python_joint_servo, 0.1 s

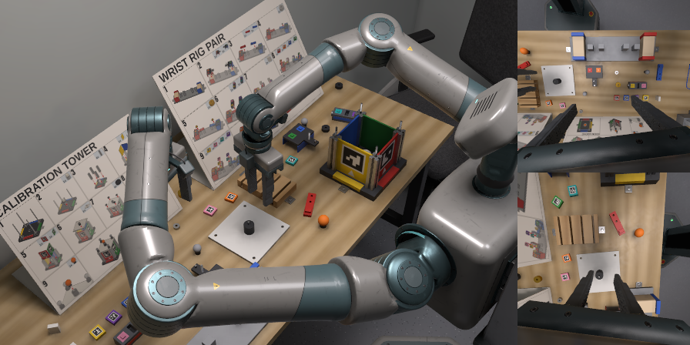R joints 110 -5 -104 84 112 -77 -3, 533 160 136, -1 0 -100, -100 5 1, 48. L joints 123 62 -103 102 108 -102 57, 541 420 258, 0 0 -100, -29 96 0, 128. Torso joints 606. Base. Camera -248 848 1275, 53 -46 -71, -68 -73 -3
right.servo_j([1.922, -0.091, -1.814, 1.475, 1.962, -1.347, -0.045])
right.gripper.move(0.048)
left.servo_j([2.142, 1.085, -1.805, 1.780, 1.883, -1.784, 0.988])
left.gripper.move(0.128)
torso.move(0.606)
base.move(0.000, 0.000, 0.000)

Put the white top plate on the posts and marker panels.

right.servo_j([1.868, -0.172, -1.850, 1.376, 1.929, -1.315, -0.038])
left.servo_j([2.142, 1.085, -1.805, 1.780, 1.883, -1.784, 0.989])
